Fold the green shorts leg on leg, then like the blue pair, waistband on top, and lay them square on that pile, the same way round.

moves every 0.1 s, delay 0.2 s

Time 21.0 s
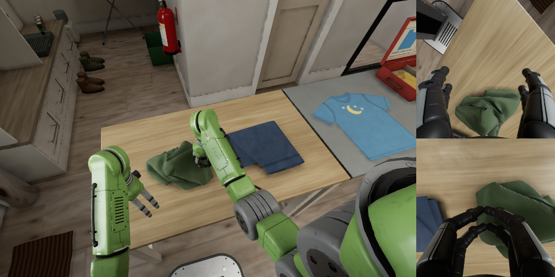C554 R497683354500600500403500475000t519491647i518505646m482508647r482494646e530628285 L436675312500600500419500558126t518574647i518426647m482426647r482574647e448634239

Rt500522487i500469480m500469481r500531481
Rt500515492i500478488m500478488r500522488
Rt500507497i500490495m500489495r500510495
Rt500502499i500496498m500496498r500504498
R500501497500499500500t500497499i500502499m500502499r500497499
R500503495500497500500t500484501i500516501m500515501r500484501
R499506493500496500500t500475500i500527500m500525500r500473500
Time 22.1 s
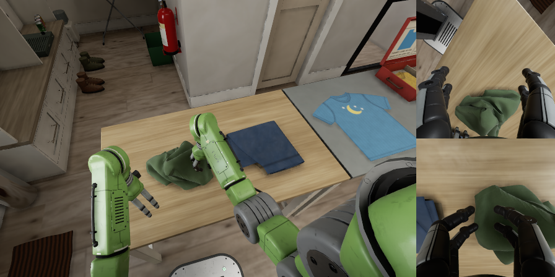C554 R497686351501600500405501469041t519470647i518527647m482527647r482473647e531629283 L436675312500600500419500558126t518574647i518426647m482426647r482574647e448634239

R500512495501495500500
R501514497501497500500
R501514498t500501500i500499500m500499500r500501500
R501513498
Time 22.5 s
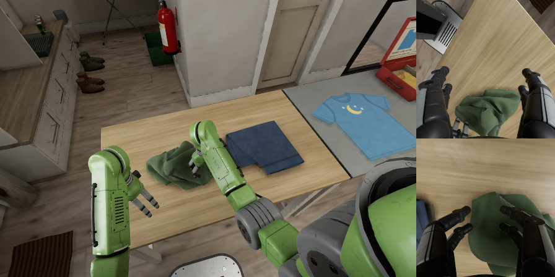C554 R496692349500600500408500460052t519466647i518534647m482534646r482466647e532631280 L436675312500600500419500558126t518574647i518426647m482426647r482574647e448634239

R501513498
R500511498
R500507499
R501504499
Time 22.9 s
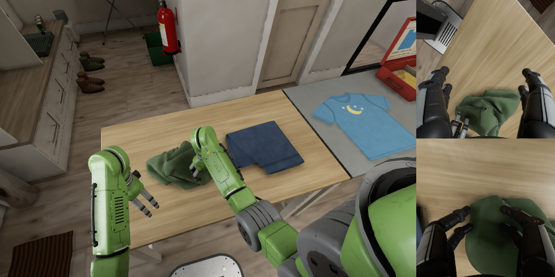C554 R496698348500600500409500459050t519467647i518533647m482533647r482467647e532633279 L436675312500600500419500558126t518574647i518426647m482426647r482574647e448634239

hold
hold
hold
hold
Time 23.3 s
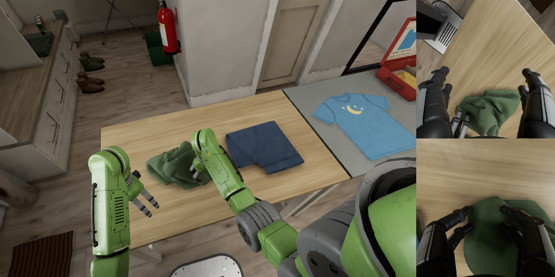C554 R496700348500600500409500459050t519467647i518533647m482533646r482467647e532633279 L436675312500600500419500558126t518574647i518426647m482426647r482574647e448634239

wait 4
R501502499
R501504499
R500504499
R500504499
R501504499
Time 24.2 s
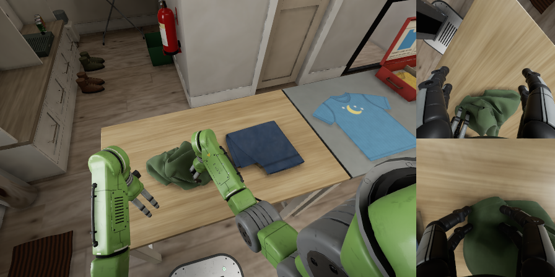C554 R496701348500600500409500459050t519467647i518533647m482533646r482467647e532634279 L436675312500600500419500558126t518574647i518426647m482426647r482574647e448634239

R501505499
R501505499m500500501
R501505499
R500499499500500500500m500501501
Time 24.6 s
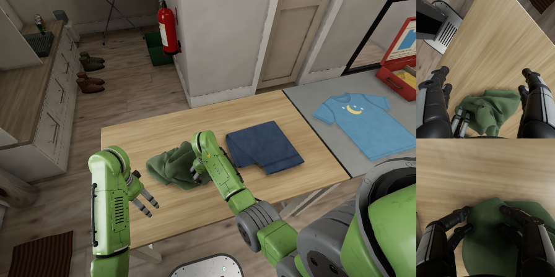C554 R496703348500600500409500459050t519467647i518533647m482532646r482467647e532634280 L436675312500600500419500558126t518574647i518426647m482426647r482574647e448634239

R501499499
hold
Rm500502501
hold
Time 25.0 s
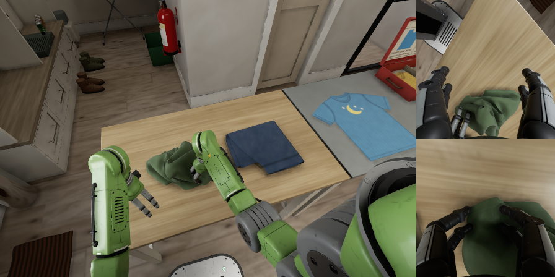C554 R496703348499600500409499459050t519467647i518533647m482532647r482467647e532634280 L436675312500600500419500558126t518574647i518426647m482426647r482574647e448634239

hold
hold
Rm500502500
R500502499
hold
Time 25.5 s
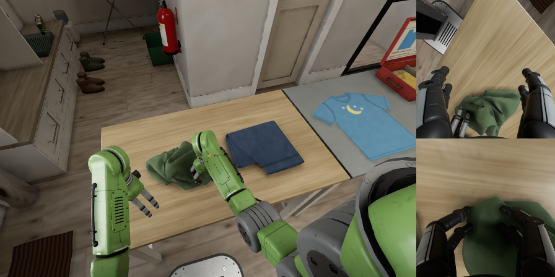C554 R496703348499600500409499459050t519467647i518533647m482533647r482467647e532634280 L436675312500600500419500558126t518574647i518426647m482426647r482574647e448634239

hold
R501502499t500503500i500497500m500499501r500502500
Rt500507499i500491499m500492499r500509499
R500503499t500514496i500481495m500481495r500519495
Rt500516495i500477493m500476493r500523493
R501501499500500499500t500510498i500486497m500485497r500514497
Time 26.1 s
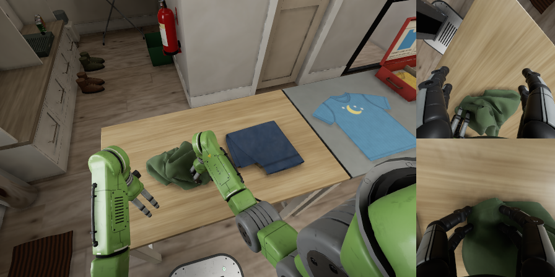C554 R496703348499600500409499459045t519470647i518531647m482531646r482469647e532634280 L436675312500600500419500558126t518574647i518426647m482426647r482574647e448634239

R501501499t500503501i500496501m500495501r500504501
Ri500502503m500502503r500499503
R500502499t500500502i500503502r500498502
Rt500500501m500503502
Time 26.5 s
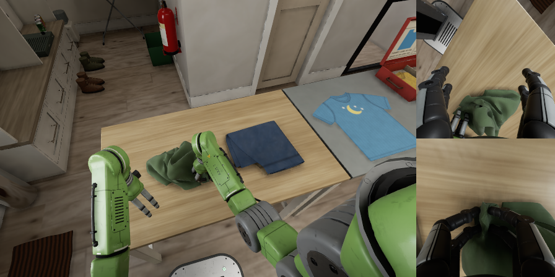C554 R496704348500600500409500459012t519484644i518512643m482512642r482487643e532634279 L436675312500600500419500558126t518574647i518426647m482426647r482574647e448634239

Ri500503501r500499501
R501503499m500504503r500499501
Rt500498501i500505502m500506503r500497501
Rt500493501i500509502m500511503r500492501
Rt500490501i500512502m500514503r500489501
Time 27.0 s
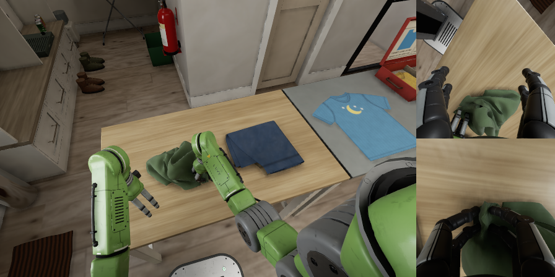C554 R496704348500600501409500459015t519483645i518514644m482513643r482484645e532634280 L436675312500600500419500558126t518574647i518426647m482426647r482574647e448634239

Rt500491501i500512502m500515503r500489501
R500503498i500511501m500515503r500491501
Ri500509501m500515503r500494501
Ri500507501m500515503r500495501
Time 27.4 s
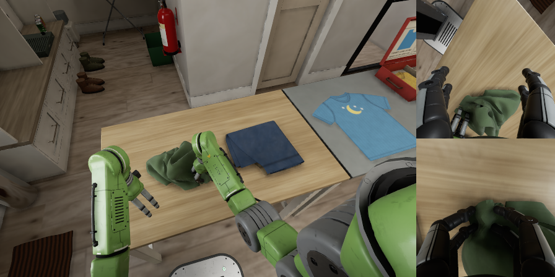C554 R496704349500600501409500459033t519474647i518523646m482519644r482475646e532634280 L436675312500600500419500558126t518574647i518426647m482426647r482574647e447634239

Rt500502500i500501501m500508503r500500501
Rt500506499i500493499m500496501r500507499
Rt500513496i500482495m500485497r500518495
Rt500518493i500474491m500476492r500527490
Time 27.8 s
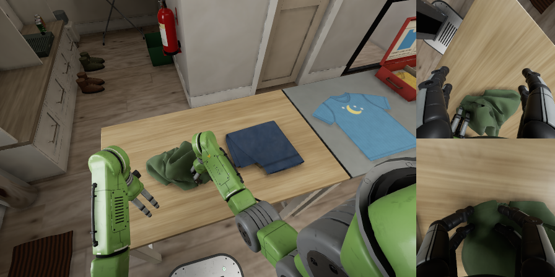C554 R496704349499600501409500459041t519473647i518530647m482525645r482471647e532634280 L436675312500600500419500558126t518574647i518426647m482426647r482574647e447634239

Rt500513496i500481494m500482495r500519494
Rt500505500i500493499m500492499r500507499
R501501499t500499502i500502503m500498501r500501501
R501502499t500498502i500504503m500500501r500500501
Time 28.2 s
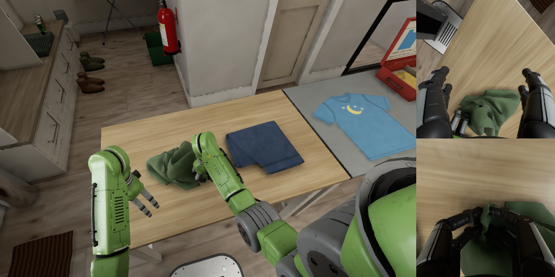C554 R496704348500600500409500459003t519489642i518508640m482509641r482489642e532634280 L436675312500600500419500558126t518574647i518426647m482426647r482574647e448634239

Rt500498502i500504503m500501502r500499502
R501503499t500498502i500505503m500502503r500498502
Ri500504502
Rt500498501i500505502m500504502r500497501
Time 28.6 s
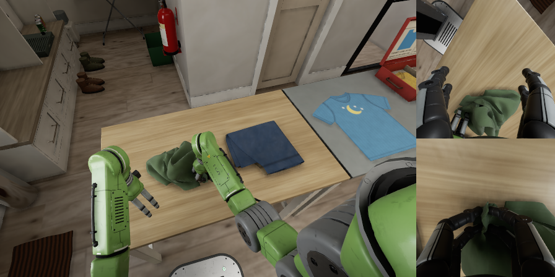C554 R496704349500600501409500459008t519487645i518511644m482510643r482487644e532634280 L436675312500600500419500558126t518574647i518426647m482426647r482574647e448634239

Rt500495501i500506502m500508503r500495502
Rt500493501i500507502m500510503r500493502
R501503498i500507502m500511503
Rt499495500i500507501m500512503r500494501
R500503498t499499500i500503501m500507503r500498501
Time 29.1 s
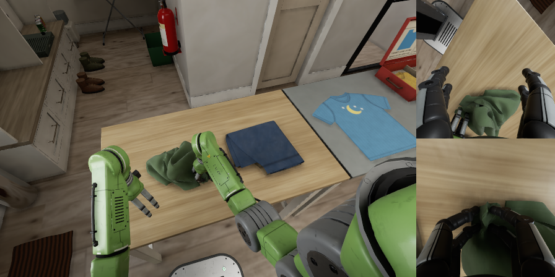C554 R496704349500600501409500459018t519482646i518516646m482512644r482483646e532634280 L436675313500600500419500558126t518574647i518426647m482426647r482574647e447634240

Rt500505499i500495499m500498501r500505499
Rt500512497i500484495m500488497r500515495
R501503498t500518493i500475489m500479491r500525489
Rt500519492i500474487m500475488r500526487
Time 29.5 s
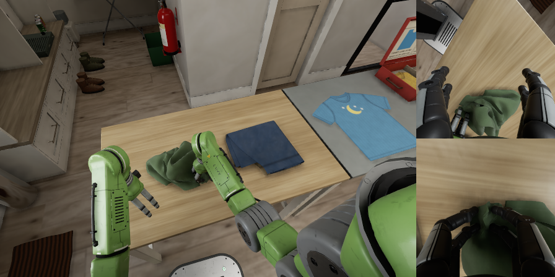C554 R496704349500600501409500459018t518482646i518516646m482513645r482484646e532634280 L436675312500600500419500558126t518574647i518426647m482426647r482574647e447634239

Ri500482491
Rt500515493i500480490m500476488r500524488
Rt500522487i500471481m500467479r500533479
R501503499t500525485i500467477m500464475r500537475
Rt500527483i500465474m500461472r500539472
Rt500528482i500464473m500461471r500540471
hold
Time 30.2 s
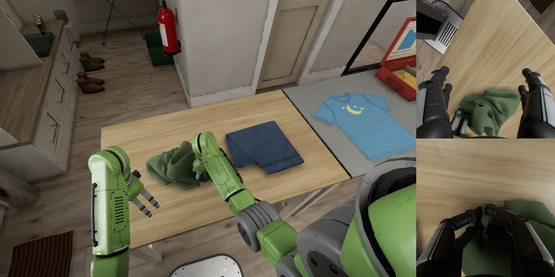C554 R496704349500600501409500459000t518491644i518505642m482508643r482491643e532634280 L436675312500600500419500558126t518574647i518426647m482426647r482574647e448634239

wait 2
R501496499
R501492499
R501486500499501500500m500460471
R501479501
R500474501500501500500
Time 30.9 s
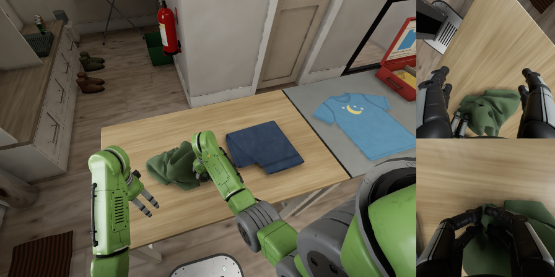C554 R496703348500600500409500459000t518491644i518505642m482508643r482491643e532634279 L436675312500600500419500558126t518574647i518426647m482426647r482574647e448634239

R500472501500501499500m500460470r500540470
R500471502
R501472503500502500500
R501472503
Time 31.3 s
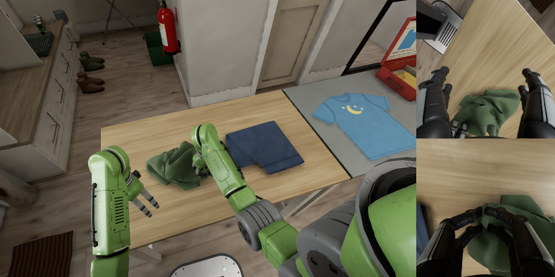C554 R497692349500600500408500461000t518491644i518505642m482507644r482491644e532632280 L436675312500600500419500558126t518574647i518426647m482426647r482574647e448634239

R501472503502502501500
R502472504504502501500
R502472504505502501500
R502472504505502501500
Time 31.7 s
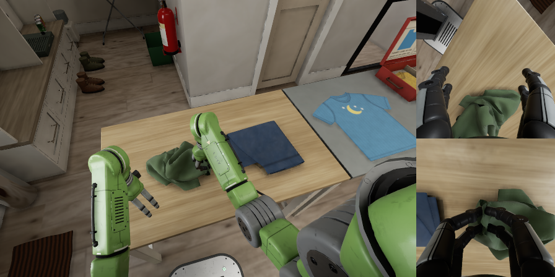C554 R497680350499600501407500463000t518491644i518505642m482507644r482491644e532628281 L436675312500600500419500558126t518574647i518426647m482426647r482574647e448634239

R502473504505502501500
R502473505504502502500
R502473506504502502500
R503472506505502501500
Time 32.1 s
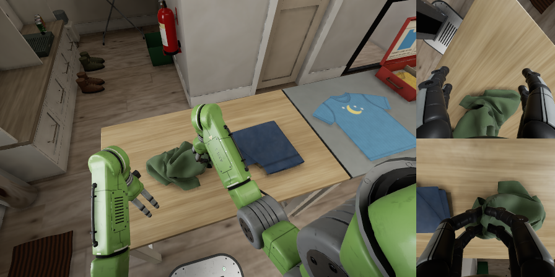C554 R497668353497600509406501466000t518491644i518505642m482507644r482491644e532626280 L436675312500600500419500558126t518574647i518426647m482426647r482574647e448634239

R503472506505502501500
R503473507505502501500
R504473508505502501500
R504473508505502502500
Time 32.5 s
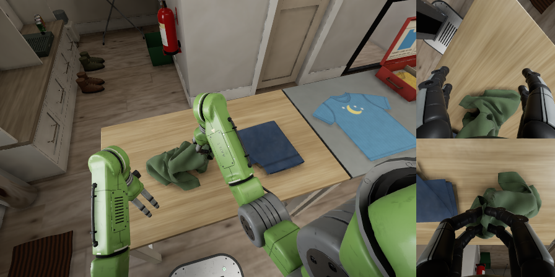C554 R498656356495599516405500469000t518491644i518505642m482507644r482491644e532623281 L436675312500600500419500558126t518574647i518426647m482426647r482574647e448634239

R504473508505502502500
R503473508505502502500
R503473509505502501500
R504475509505502501500
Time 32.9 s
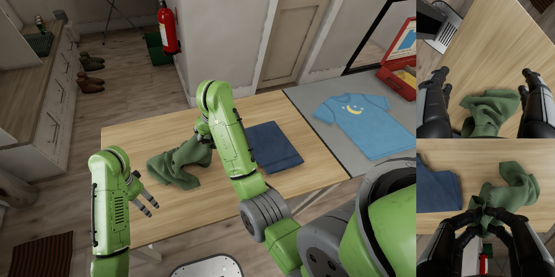C554 R500645360493597524404500471000t518491644i518505642m482507644r482491644e532619283 L436675312500600500419500558126t518574647i518426647m482426647r482574647e448634239

R504478508504502501500
R503482506503502501500
R502488504503501501500
R501494501
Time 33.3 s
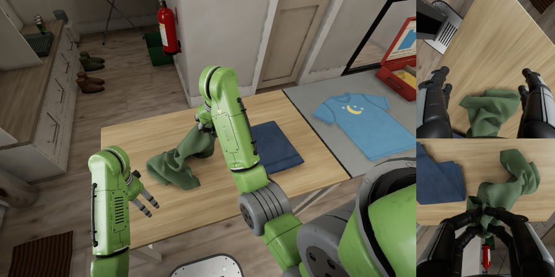C554 R501634364492595530403500474000t518491644i518505642m482507644r482491644e532616285 L436675312500600500419500558126t518574647i518426647m482426647r482574647e448634239

hold
hold
hold
hold
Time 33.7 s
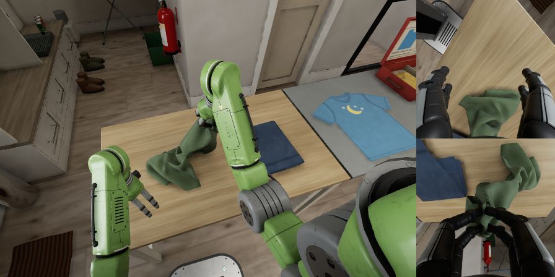C554 R502631366492594533403500475000t518491644i518505642m482507644r482491644e532615286 L436675312500600500419500558126t518574647i518426647m482426647r482574647e448634239

hold
hold
hold
hold
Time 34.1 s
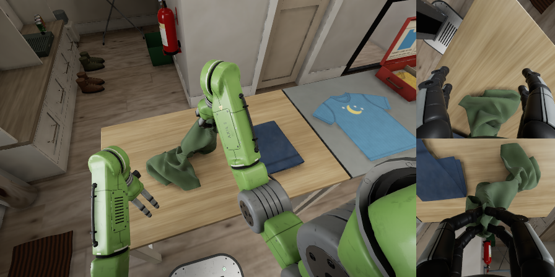C554 R502631366492594533403500475000t518491644i518505642m482507644r482491644e532615286 L436675312500600500419500558126t518574647i518426647m482426647r482574647e448634239

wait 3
R501499499 L501499499t500499500i500501500m500501500r500499500
R502500502500499501500 L505499501500497500500t500494500i500506500m500506500r500494500
R502501504500496502500e503498503 L509500504500494500500t500488500i500512500m500512500r500488500
R503502507500494503500 L514500508500491500500t500489500i500511500m500511500r500488500
R505504509500492504500 L518500510500489500500t500491500i500511500m500511500r500489500
R505505511500490505500 L522500512500487500500t500494500i500511500m500511500r500489500
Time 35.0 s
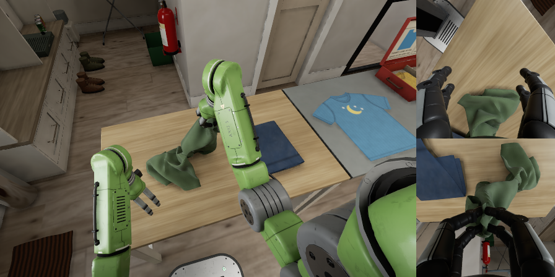C554 R502632367490594532404499472000t518491644i518505642m482507644r482491644e532615287 L438675313500600500416500555119t518567647i518433647m482433647r482567647e448635240

R505504511500489505500 L524500513500485500500t500495500i500511500m500511500r500489500
R505504510500489505500 L525500514501484500500t500495500i500511500m500511500r500489500
R505504510500489506500i500464473 L524501514501485500500t500493500i500511500m500511500r500489500
R505504509500489506500 L524501514500485499500t500492500i500511500m500511500r500489500
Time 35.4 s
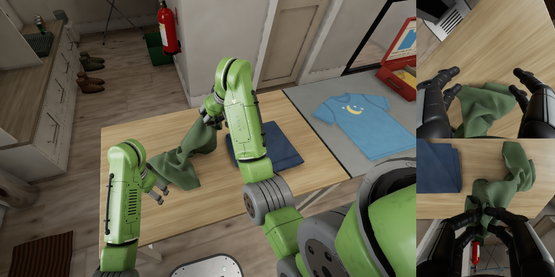C554 R503634372479593529409493459000t518491644i518505642m482507644r482491644e534616290 L447676319500600500407500537094t518557647i518447647m482447647r482553647e449636245

R505503508500489505500m500460469 L524502513500485499500t500492500i500511500m500511500r500488500
R504503506500490505500r500540470 L524503513501486500500t500491500i500512500m500512500r500488500
R504503506501491504500 L523504514501486500500t500491500i500505500m500505500r500495500
R504502505501491504500 L523506514500487499500t500491500i500505500m500505500r500495500
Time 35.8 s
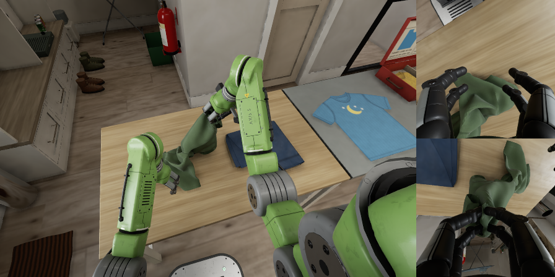C554 R505636376467592524418485445000t518491644i518505642m482508644r482491644e537616294 L458677325500600500401500515072t518548647i518460647m482460647r482540647e451637252

R503502505501491504500 L524508514500488499500t500489500i500503500m500503500
R503502505501491504500 L523511514501487499500t500496499i500509498m500509498r500491498
R503502504501491504500 L522513514501487499500t500485496i500525493m500525493r500475493
R503501503502492504500 L521514513501489500500t500498500i500502500m500502500r500499500
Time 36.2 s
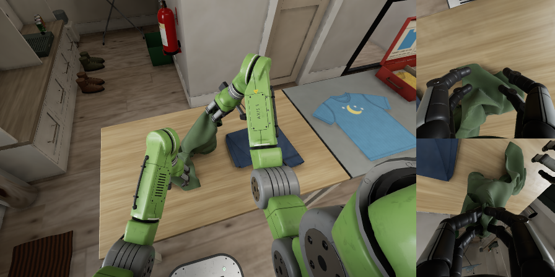C554 R506638379459589519428481434000t518491644i518505642m482508644r482491644e540615297 L468680332499600499400499495053t518536647i518467647m482467647r482532647e454637259

R502501502501493503500 L519513511501490500500t500500501i500493502m500493502r500508502
R501500500501495502500 L514510508501492499500
R500500499501496502500 L509507505501494499500
Rt501528482 L504503502r500502500
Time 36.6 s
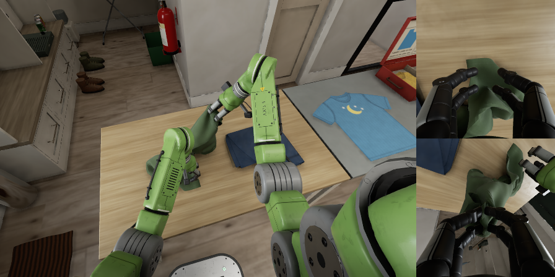C554 R507639381452587515438478425000t518491644i518504642m482508644r482491644e541614300 L478686338499600499403499477038t518530646i518476646m482476646r482525646e458637264

L501500500
Rt501529481r500540470
Ri500469477
hold
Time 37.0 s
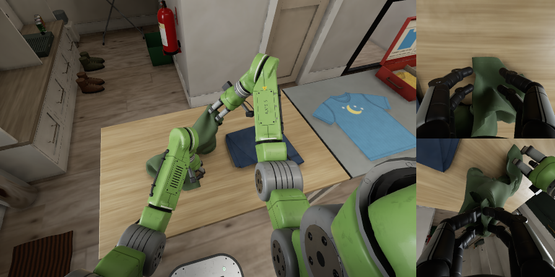C554 R507639381450585513441477423000t518489645i518501640m482508644r482492644e542614301 L480688340500600500404500472046t518531647i518469647m482469647r482531647e459637266

R500498499t500532479m500459468
L498499498
Rr500540470
hold
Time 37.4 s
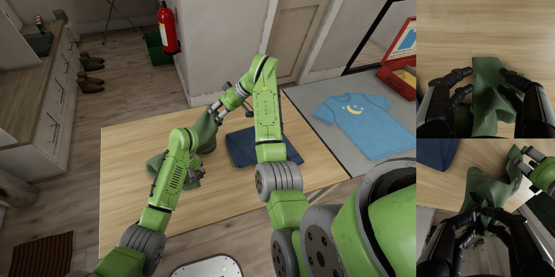C554 R507639381450586514441478422000t519488645i518501640m482508644r482492644e542615301 L480688340500600500404500472046t518531647i518469647m482469647r482531647e459637266

L499499499
hold
hold
R499499498500500500500
R499499498
